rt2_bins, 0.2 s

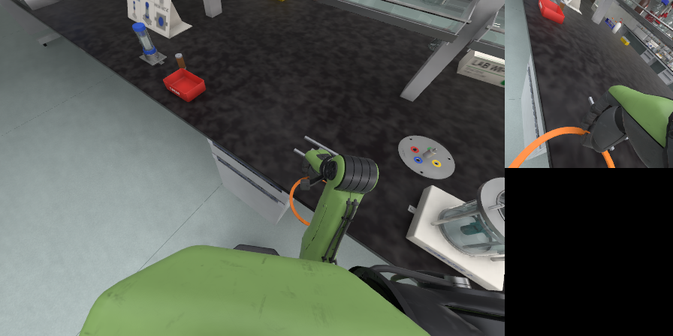R 394 -128 907, -4 -4 -100, 98 20 -5, 2, tips 14 36 125, 24 52 125, 6 54 125, -10 43 55. Base. Camera 115 8 1424, 48 6 -87, 13 -99 0

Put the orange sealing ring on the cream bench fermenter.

0 128 128 128 128 128 128 255 128 128 128 128 128 128 128 128 128 128 128 128 128 128 104
